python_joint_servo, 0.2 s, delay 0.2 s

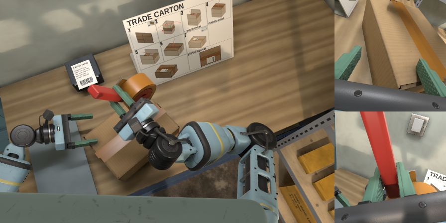R joints 70 38 -54 138 -4 -69 33, 511 -94 352, 94 34 0, 30 -84 45, 22. L joints 71 29 -58 75 120 -63 -66, 530 34 119, -11 -92 -37, -98 5 18, 92. Torso joints 462. Base. Camera 201 -132 967, 32 -12 -94, -36 -93 -1
right.servo_j([1.216, 0.660, -0.938, 2.402, -0.069, -1.207, 0.584])
right.gripper.move(0.022)
left.servo_j([1.245, 0.501, -1.011, 1.314, 2.100, -1.102, -1.149])
left.gripper.move(0.092)
torso.move(0.462)
base.move(0.000, 0.000, 0.000)

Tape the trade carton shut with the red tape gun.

right.servo_j([1.197, 0.807, -0.861, 2.364, 0.016, -1.052, 0.615])
right.gripper.move(0.000)
left.servo_j([1.240, 0.505, -1.028, 1.324, 2.059, -1.079, -1.165])
